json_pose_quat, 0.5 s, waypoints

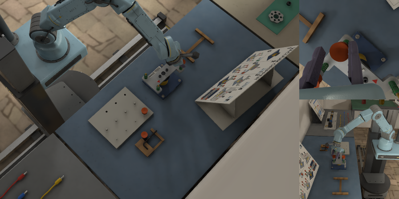R 387 -549 959, 37 -28 -88, -62 -78 -1, 41. Base. Camera -267 -945 2387, 28 25 -93, 70 -72 2
{"arm": {"position": [0.387, -0.549, 0.959], "rotation": [0.074, 0.916, -0.320, 0.230], "gripper": 0.041}, "base": [0.000, 0.000, 0.000]}

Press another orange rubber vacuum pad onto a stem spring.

{"arm": {"position": [0.351, -0.545, 0.988], "rotation": [0.078, 0.913, -0.327, 0.229]}}
